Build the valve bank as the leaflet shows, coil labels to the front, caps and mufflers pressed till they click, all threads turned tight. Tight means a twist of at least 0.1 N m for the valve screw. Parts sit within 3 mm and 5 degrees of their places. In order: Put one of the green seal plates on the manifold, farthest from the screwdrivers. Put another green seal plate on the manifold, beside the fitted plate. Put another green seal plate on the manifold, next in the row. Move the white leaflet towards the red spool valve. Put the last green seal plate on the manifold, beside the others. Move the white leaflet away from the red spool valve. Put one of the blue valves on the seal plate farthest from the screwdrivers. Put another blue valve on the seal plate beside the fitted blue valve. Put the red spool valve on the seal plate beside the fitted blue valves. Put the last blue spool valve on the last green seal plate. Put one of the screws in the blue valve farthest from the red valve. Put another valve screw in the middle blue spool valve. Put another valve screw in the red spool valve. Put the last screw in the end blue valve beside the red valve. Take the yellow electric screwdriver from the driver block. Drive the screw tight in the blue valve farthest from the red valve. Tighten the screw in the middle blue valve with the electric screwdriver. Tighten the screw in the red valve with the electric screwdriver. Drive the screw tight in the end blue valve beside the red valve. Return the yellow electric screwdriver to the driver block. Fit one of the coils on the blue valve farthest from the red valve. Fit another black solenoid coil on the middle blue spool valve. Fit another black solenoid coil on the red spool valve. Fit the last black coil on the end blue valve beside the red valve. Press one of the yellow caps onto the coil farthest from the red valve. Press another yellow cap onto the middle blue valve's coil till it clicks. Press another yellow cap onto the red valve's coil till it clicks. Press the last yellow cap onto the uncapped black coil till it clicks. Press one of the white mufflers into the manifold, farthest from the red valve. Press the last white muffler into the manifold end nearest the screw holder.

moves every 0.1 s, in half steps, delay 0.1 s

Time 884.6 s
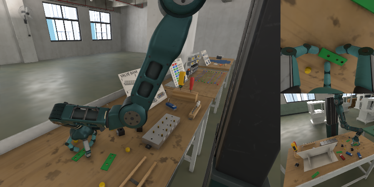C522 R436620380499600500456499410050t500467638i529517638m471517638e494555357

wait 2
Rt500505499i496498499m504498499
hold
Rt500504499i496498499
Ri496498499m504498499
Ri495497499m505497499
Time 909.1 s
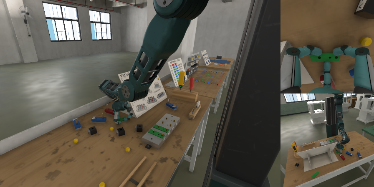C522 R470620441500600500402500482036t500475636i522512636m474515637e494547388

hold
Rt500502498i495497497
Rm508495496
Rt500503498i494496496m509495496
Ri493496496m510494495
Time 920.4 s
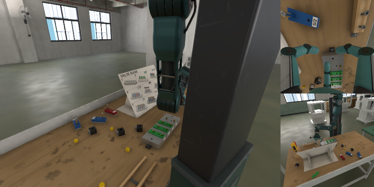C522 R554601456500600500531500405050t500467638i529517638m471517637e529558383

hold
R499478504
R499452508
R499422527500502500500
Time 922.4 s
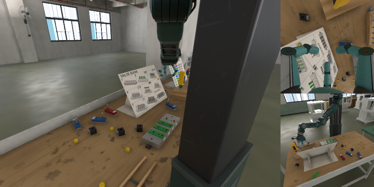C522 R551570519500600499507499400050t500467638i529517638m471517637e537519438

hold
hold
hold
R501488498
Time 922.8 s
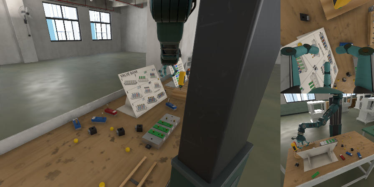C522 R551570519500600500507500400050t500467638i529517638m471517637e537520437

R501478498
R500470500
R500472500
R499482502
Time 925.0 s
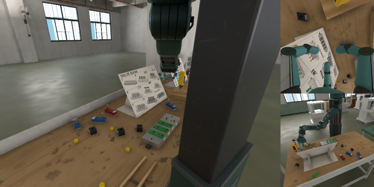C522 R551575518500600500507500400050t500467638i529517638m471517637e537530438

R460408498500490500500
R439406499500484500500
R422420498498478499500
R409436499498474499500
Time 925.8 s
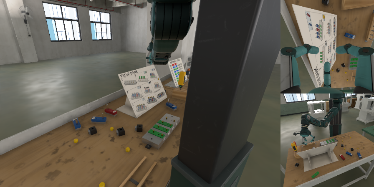C522 R522545518501600501534500406050t500467638i529517638m471517637e524521445

R388500498499468502500
R390512499500470500500
R390522499500470500500
R394538500499470502500
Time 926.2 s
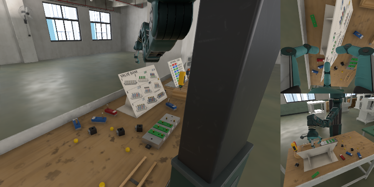C522 R498545518501600500555500417050t500467638i529517638m471517637e512519446

R401552498499472502500
R415570499502478501500
R432584499502482501500
R458578500500488500500
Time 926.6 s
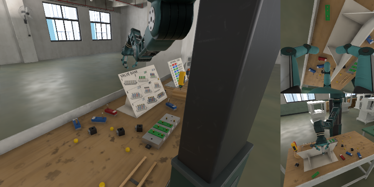C522 R476555518501600500571499429050t500467638i529517638m471517637e502518444

R479560499
R494540500501498503500
R500524500
R502510501
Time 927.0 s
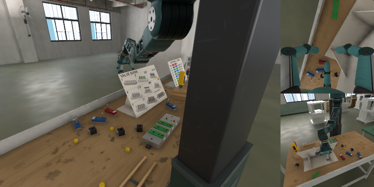C522 R470569518501600500575499434050t500467638i529517638m471517637e500520443

hold
hold
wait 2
Rt500498502i501501502m499501502
Rt500487510i511506510m489506510
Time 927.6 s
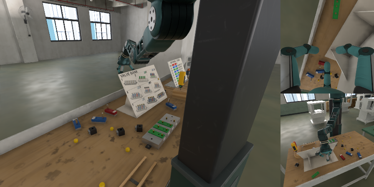C522 R470570518500600500575500434050t500467638i529517638m471517637e500521443

Rt500472515i527515516m473515516
Rt500459512i537521512m463521512
Rt500468505i531518504m469518504
Rt500480500i518510499m482510499
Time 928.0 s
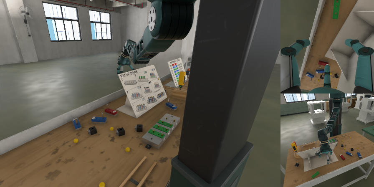C522 R470570518500600500575500434124t500431654i561535654m439535654e500521443

Rt500490498
hold
Rt500496499
Rt500499500
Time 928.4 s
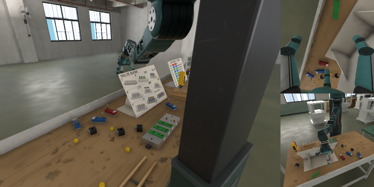C522 R470570518500600500575500434148t500416653i573542653m427542652e500521443

R496490494t500511500i495497500m505497500
R488472485503498499500t500513500i490494500m510494500
R468458465503496497500t500511500i490494500m510494500
R442454437506492496500t500507500i491495500m509495500
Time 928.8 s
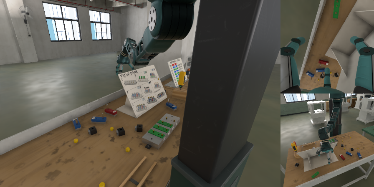C522 R469566516501600501576501435133t500427653i565538653m435538653e499523442

R425460418507488492500t500505500i491495500m510494500
R419468407507486492500t500504500i491495500m510494500
R419476407505486491500t500505500i491495500m510494500
R419482407505486491500t500507500i491495500m510494500
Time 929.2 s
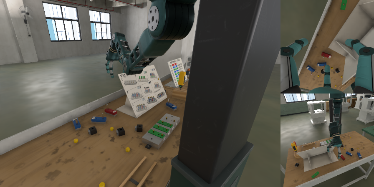C522 R453558498505600508581501441111t500433653i554531653m447531653e490532433

R419484407505486491500t500508500i491495500m510494500
R419486407505484491500t500508500i490494500m510494500
R417490406505482491500t500508500i490494500m510494500
R417492406506482489500t500508500i490494500m510494500
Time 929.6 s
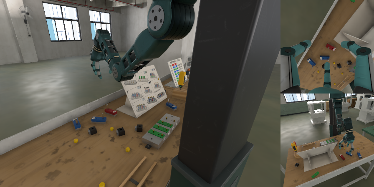C522 R436555478510599513587498451086t500443653i543525653m459524653e479537422

R417494406506484489500t500508500i489494500m511494500
R417496406505484491500t500510500i489494500m511494500
R419496407505482491500t500512500i494496500m505497500
R419498407506482489500t500512500i495497500m504498500
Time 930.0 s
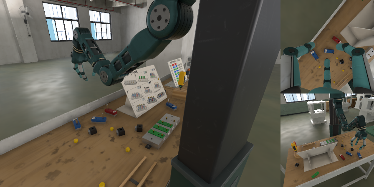C522 R418554458515597520592493462059t500455653i531518653m471517653e467538410

R419500407506484489500t500513500i496498500
R419502407504484489500t500503498i494496498m506497498
R419506407504482489500t500502500i498499500m501500500
R418510409505484491500t500503500
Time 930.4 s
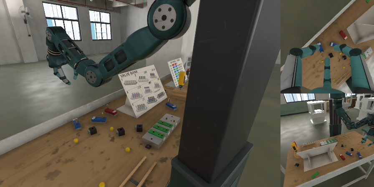C522 R400554438521594526596486474044t500466652i525514652m475514652e456535398

R429516419505486493500
R449522441502490494500
R470520466501494496500
R488510487
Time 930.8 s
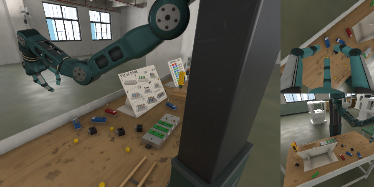C522 R387558423524592530596481482044t500470653i526515653m474515653e448529387

hold
hold
hold
hold
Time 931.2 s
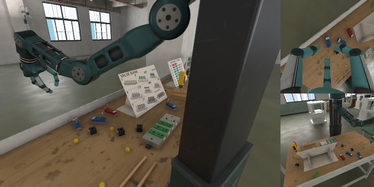C522 R386558422524592531597481483043t500470653i526515653m474515653e447529386

hold
R500492500e500492500
R502476501e500476500
R502460501e500460500
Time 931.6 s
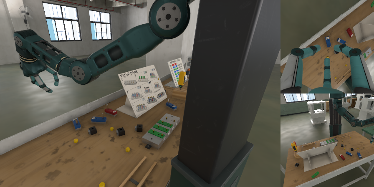C522 R386557422524592531597481483043t500470653i526515653m474515653e447528386

R500448500e498452499
R500446500e497452501
R500452500e498456499
R500458500e500458500
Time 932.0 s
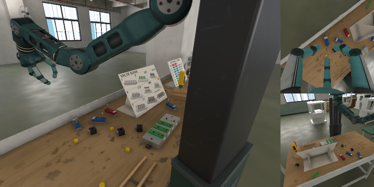C522 R386546422523592531597481483043t500470653i526515653m474515653e447519386

R500460500e500458500
R500460500e500458500
R500466500e503462499
R500480500e503474499
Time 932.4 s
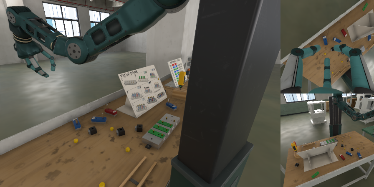C522 R386537422524592531597481483043t500470653i526515653m474515653e447509386

hold
hold
R500500500
hold
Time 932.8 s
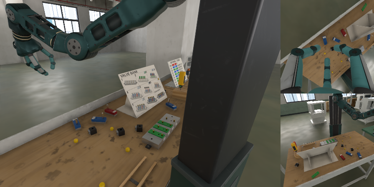C522 R386536422524592531597481483043t500470653i526515653m474515653e447506386

hold
B496500503
B486500513
B471499525
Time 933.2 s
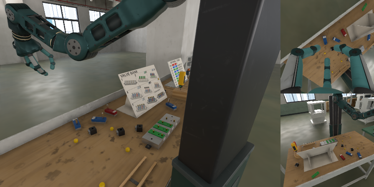C522 R386536421524592531597481483043t500470653i526515653m474515653e448506385

B458499537
R507492483 B448498544
B443497550
R505494494 B440497553
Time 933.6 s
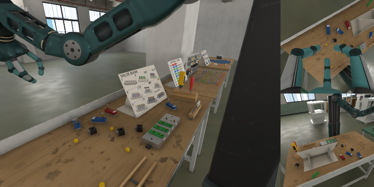C522 R391536389520592533598481494043t500470653i526515653m474515653e455506364

B441497550
B447498545
B456498537
B468499527
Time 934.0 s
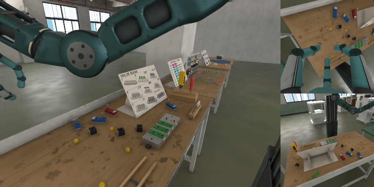C522 R403535349515592536598481509043t500470653i526515653m474515653e470506333

R495504506 B481499515
R493506510 B494500503
R492506511 B500500492
B501500483
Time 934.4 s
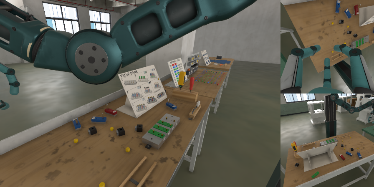C522 R408535339513592537597481512043t500470653i526515653m474515653e477506323

B500500473
R506496499 B500500464
B500500456
B500500449
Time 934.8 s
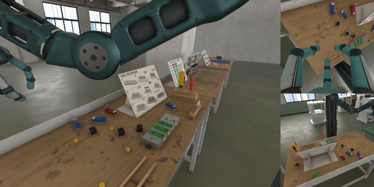C522 R410536354517592535598481504043t500470653i526515653m474515653e478506330

R500502504 B500500441
B500500435
B500500430
R502498501 B500500425
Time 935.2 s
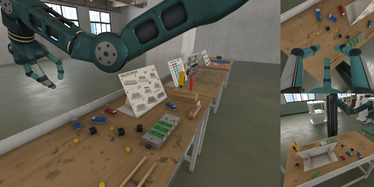C522 R420536382523592531597481486043t500470653i526515653m474515653e482507345

B500500421
B500500419
B500500418
B500500418
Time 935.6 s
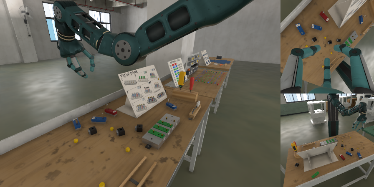C522 R440536415529592525591481464043t500470653i526515653m474515653e491506365

B500500418
B500500421
B500500425
B500500429
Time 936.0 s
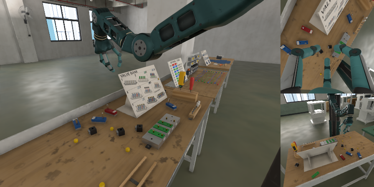C522 R468536443535592517580481443043t500470653i526515653m474515653e506506382

B500500435
B500500441
B500500447
R498500499 B500500455
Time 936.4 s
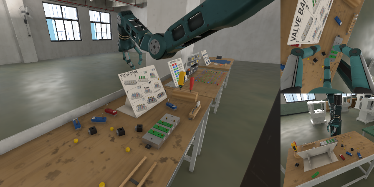C522 R494536460537592510567481429043t500470653i526515653m474515653e520506393

B500500463
B500500472
B500500482
R497500499 B500500492
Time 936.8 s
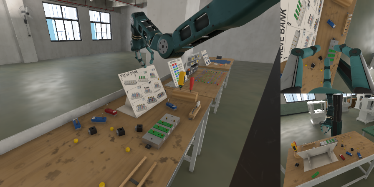C522 R509536467538592507560481422043t500470653i526515653m474515653e529506398

B504500495
R497500499 B515500490
B528499480
B541499471
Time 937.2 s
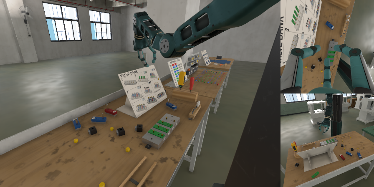C522 R513535470538592506557481420043t500470653i526515653m474515653e532506401

R508508516 B551498464
B558498459
B562497456
B563497455
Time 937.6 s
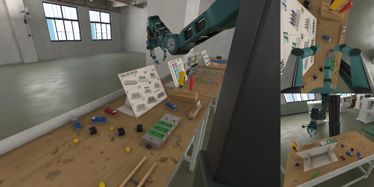C522 R535536500539592501548481414043t500470653i526515653m474515653e544506425

R501496494 B560497457
B554498462
B546498468
B536499475
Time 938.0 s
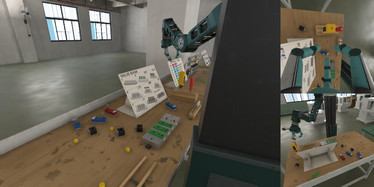C522 R563536527538592496537481409043t500470653i526515653m474515653e563506453

B522499485
R492496491 B509500494
hold
hold
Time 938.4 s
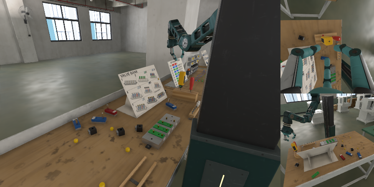C522 R573537536538592494533481408043t500470653i526515653m474515653e572506463

hold
hold
hold
hold
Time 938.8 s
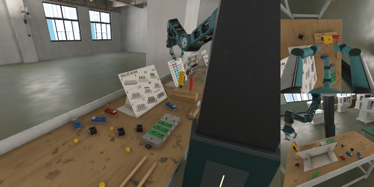C522 R572536534538592495533481408043t500470653i526515653m474515653e571506463

hold
hold
R482486491500496500500
R463478487500492500500
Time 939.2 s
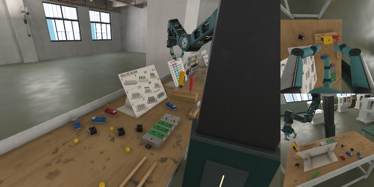C522 R572536534538592495533481408043t500470653i526515653m474515653e572506463

R432478479501486502500
R407482469500482503500
R392488463498478501500
R388494461498478501500
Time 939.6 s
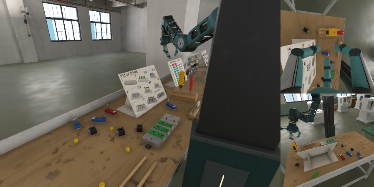C522 R556531529537593499544482412043t500470653i526515653m474515653e565507461

R391500462500478500500
R392504463500476500500
R392508463498476501500
R392510463498478501500
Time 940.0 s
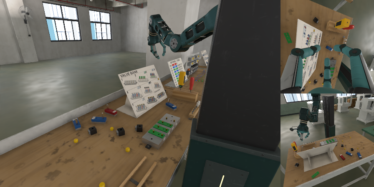C522 R532532521537593506559481421043t500470653i526515653m474515653e553506455

R392516463500478500500
R395520463502478499500
R395530463502480499500
R403536467500482500500
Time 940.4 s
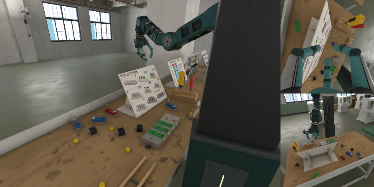C522 R509535514537592512571481432043t500470653i526515653m474515653e542504449

R425540474501486502500
R454538484501490502500
R478530493
R492520499
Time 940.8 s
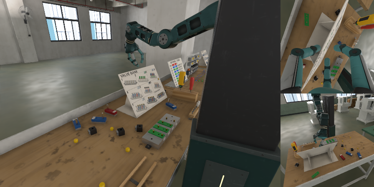C522 R495544509536592516576480439043t500470653i526515653m474515653e535501445

hold
hold
hold
hold
hold
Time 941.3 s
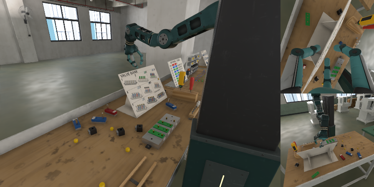C522 R494545509535592516577481439043t500470653i526515653m474515653e534501444

R505510503500498500500
R510518505500496500500
R510520505
R508520503
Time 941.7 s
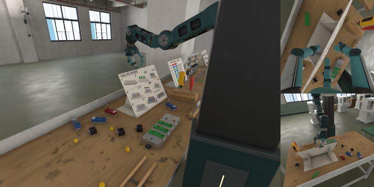C522 R495548509535592516578481440043t500470653i526515653m474515653e535502444

R508520503
R508520503
R508520503
R508520503
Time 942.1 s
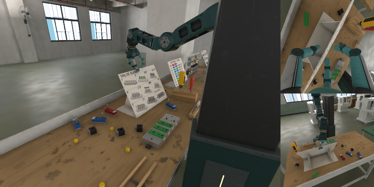C522 R497552510535592516578481440043t500470653i526515653m474515653e537504444

R508520503
R508520503
R505516503
R504508502
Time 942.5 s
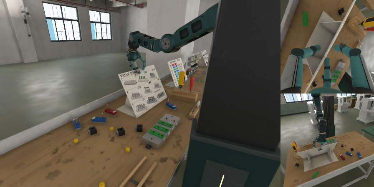C522 R499557511535592516578481440043t500470653i526515653m474515653e538506444

hold
hold
R500500500
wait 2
Rt500503500i497498500m503498500
Rt500505500i495497500m505497500
Rt500505500i495497500
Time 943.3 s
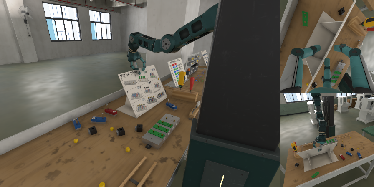C522 R499557511535592516578481440042t500470653i525515653m474515653e538507444

Rt500505500i495497500m505497500
Rt500505500i495497500m505497500
Rt500505500i495497500m505497500
Rt500505500i494497499m506497499
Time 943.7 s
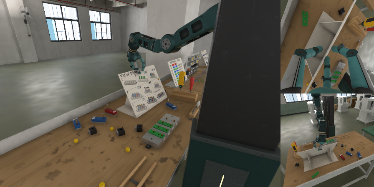C522 R499557511535592516578481440029t500477653i519511653m479512653e538507444

Rt500505500i494497499m506496499
Rt500505500i495497500m506497499
Rt500505500i496498500m505497500
Rt500505500i496497500m505497500
